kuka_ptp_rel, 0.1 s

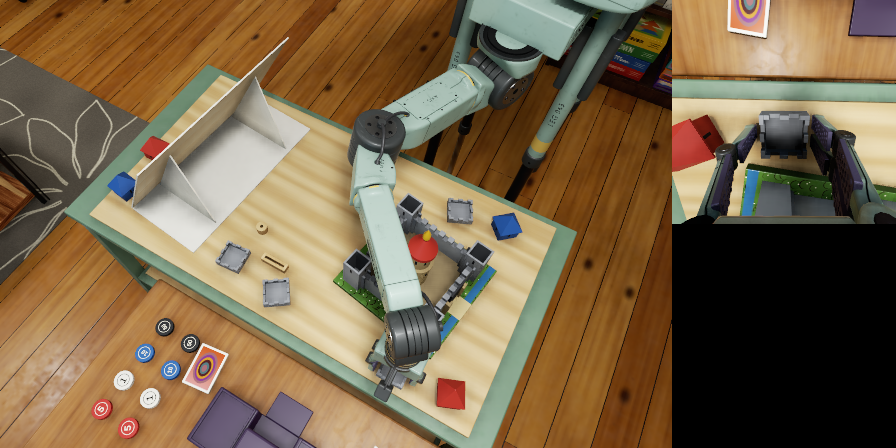R joints 19 99 -91 68 -81 93 41, 835 169 33, 0 0 -100, 15 -99 0, 68. Torso joints 601. Base. Camera 1064 208 985, -38 -29 -88, -61 79 0

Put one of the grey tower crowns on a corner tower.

GRIP(41.8)
